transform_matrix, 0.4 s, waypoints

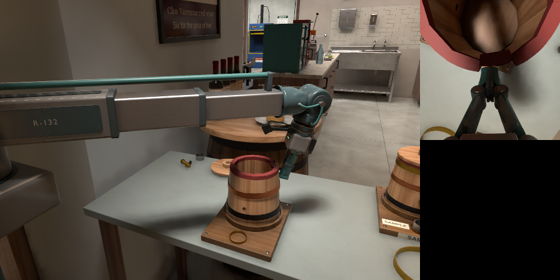R 542 -576 157, -11 24 -96, 92 38 0, 0. Base. Camera -225 -718 557, 84 42 -36, 44 -90 -2
matrix: -0.370 0.923 -0.105 0.542 0.891 0.385 0.241 -0.576 0.263 -0.005 -0.965 0.157; gripper: 0.000
base: 0.000 0.000 0.000

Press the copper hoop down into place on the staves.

matrix: -0.370 0.923 -0.105 0.543 0.891 0.385 0.241 -0.577 0.263 -0.005 -0.965 0.140
